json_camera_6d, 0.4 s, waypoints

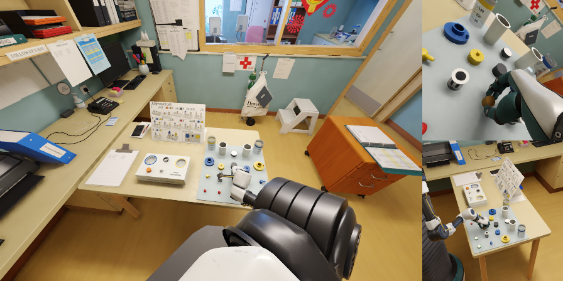R 139 235 851, 1 71 71, 11 -70 70, 18, tips 15 28 124, 24 62 125, 6 62 125, -10 40 64, -21 39 57. Base. Head -43 45. Camera 1561, 0 -71 -71
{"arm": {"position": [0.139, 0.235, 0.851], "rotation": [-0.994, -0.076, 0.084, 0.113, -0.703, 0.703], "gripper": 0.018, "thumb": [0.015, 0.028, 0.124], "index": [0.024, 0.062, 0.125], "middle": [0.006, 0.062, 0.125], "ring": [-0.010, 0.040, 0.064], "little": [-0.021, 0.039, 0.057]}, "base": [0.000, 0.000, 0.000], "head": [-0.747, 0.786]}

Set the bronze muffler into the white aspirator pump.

{"arm": {"position": [0.132, 0.218, 0.837], "rotation": [-0.995, -0.076, 0.071, 0.104, -0.709, 0.698], "gripper": 0.003, "thumb": [0.016, 0.041, 0.120], "index": [0.023, 0.055, 0.123], "middle": [0.006, 0.057, 0.123], "ring": [-0.010, 0.040, 0.059], "little": [-0.020, 0.040, 0.054]}, "base": [0.000, 0.000, 0.001], "head": [-0.747, 0.786]}
